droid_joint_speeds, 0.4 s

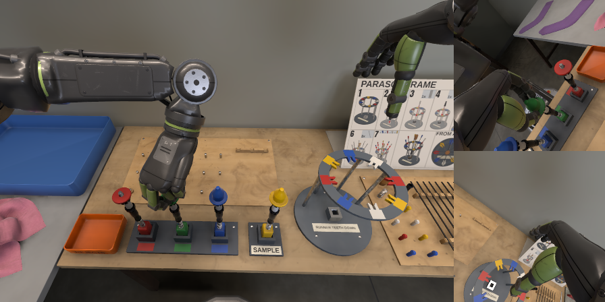R joints 108 63 -69 120 -95 98 -125, 423 -253 412, 0 0 -100, 100 0 0, 96, tips 15 -12 123, 21 106 124, 4 106 125, -13 107 122, -28 104 102. L joints 102 24 -101 104 128 -106 -128, 326 115 237, 0 1 -100, 88 -47 0, 22, tips 16 -27 124, 24 -66 125, 6 -63 125, -10 -43 56, -22 -42 51. Torso joints 419. Base. Head 0 49. Camera 101 -1 619, 66 0 -75, 0 -100 0

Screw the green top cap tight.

[0.00, 0.00, 0.00, 0.00, 0.00, 0.00, 0.00, 0.00, 0.000, 0.000, 0.000, 0.000, 0.000, 0.000, 0.000, 0.000, 0.000, 0.000, 0.000, 0.000, 0.000, 0.000, 0.000, 0.01, 0.14, -0.01, -0.02, 0.13, 0.18, 0.33, 0.70, -0.003, 0.002, 0.000, 0.000, 0.000, 0.000, 0.000, -0.010, 0.000, 0.001, 0.001, 0.012, -0.001, 0.001, 0.006, 0.001, 0.000, 0.000, 0.000, 0.00, 0.00]
